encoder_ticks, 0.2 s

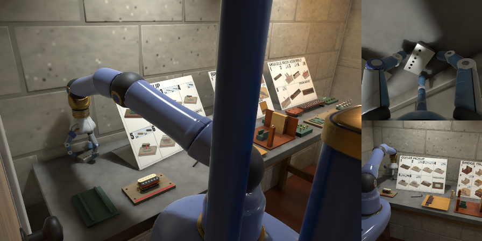R joints -23 65 -18 44 17 73 -14, 670 181 26, -1 1 -100, 91 40 0, 72, tips 0 -44 147, 38 22 146, -38 22 147. Torso joints 527. Base. Camera -266 368 529, 77 -52 -38, -55 -83 2
1789,2783,1848,2554,2244,2878,1888,72,0,-44,147,38,22,146,-38,22,147,527,0,0,2048

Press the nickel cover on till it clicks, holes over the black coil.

1789,2787,1849,2560,2244,2867,1886,72,0,-44,147,38,22,147,-38,22,147,527,0,0,2048
